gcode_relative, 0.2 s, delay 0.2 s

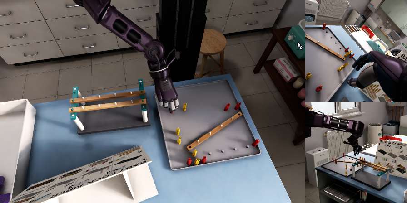R 492 -199 164, 1 1 -100, 97 22 1, 30, tips 13 18 105, 20 61 106, 5 61 106, -8 33 56, -18 33 50. Base. Camera 879 -307 809, -53 7 -84, 17 99 -3

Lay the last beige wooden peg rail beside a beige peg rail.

G91 G1 X14.3 Y38.3 Z-20.9 A-0.3 B0.2 C1.8 S29.9
